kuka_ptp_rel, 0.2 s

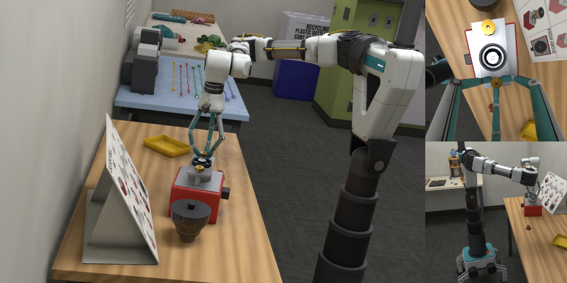R joints 76 44 -84 120 79 -92 132, 500 -131 171, -1 0 -100, 55 -84 0, 21, tips 0 -16 199, 16 8 199, -14 9 199. Torso joints 405. Base. Camera 923 1397 772, -26 -91 -33, -96 23 14

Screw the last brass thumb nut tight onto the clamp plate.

PTP_REL {A1 -0.33, A2 -0.04, A3 0.39, A4 0.10, A5 -0.44, A6 -0.30, A7 13.36}
GRIP(6.5)
